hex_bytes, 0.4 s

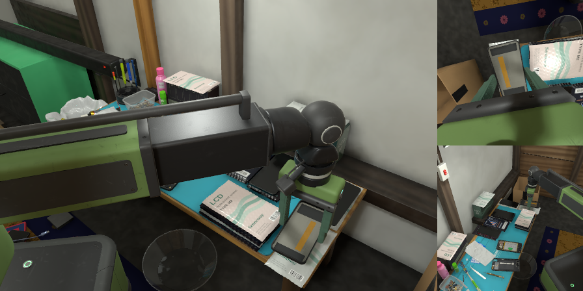R 156 567 461, 0 100 0, -83 0 56, 73. Camera 635, -2 61 80, 100 3 0

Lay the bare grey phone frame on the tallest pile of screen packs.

7D1A267F98017FE2555CB
